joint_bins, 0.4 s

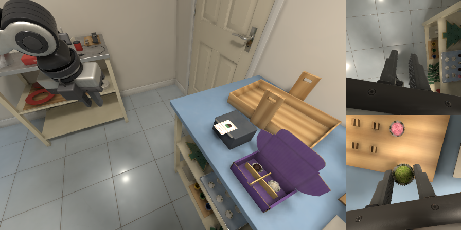R joints 100 86 -116 92 -103 87 -46, 329 -564 114, -18 -25 -95, -80 60 0, 34. L joints 128 62 -123 125 88 -76 72, 412 260 245, 31 6 -95, 19 -98 0, 20. Torso joints 478. Base. Camera 121 9 513, 70 8 -71, 11 -99 0

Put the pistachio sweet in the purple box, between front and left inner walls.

144 132 155 196 131 175 138 74 128 128 128 128 128 128 128 46 128 128 128 128
